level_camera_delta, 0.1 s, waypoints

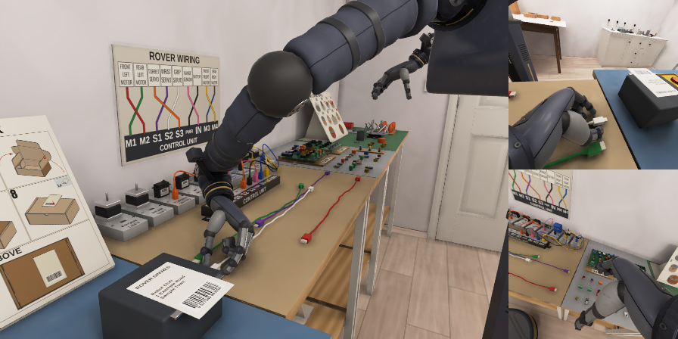R 492 45 1247, -19 94 -28, -84 0 55, 96, tips 15 -12 123, 21 106 124, 4 106 125, -13 107 122, -28 104 102. L -60 321 550, -30 71 -64, -90 0 43, 15, tips 15 -26 124, 15 -68 126, 7 -43 74, -10 -40 66, -21 -39 60. Base. Camera 335, 0 25 97, 100 -2 0

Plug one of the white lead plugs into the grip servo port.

R500500500500501499500r500500500 L500501499500500500495t500496501i500506500m500500500r500500499l500500499 B500500500
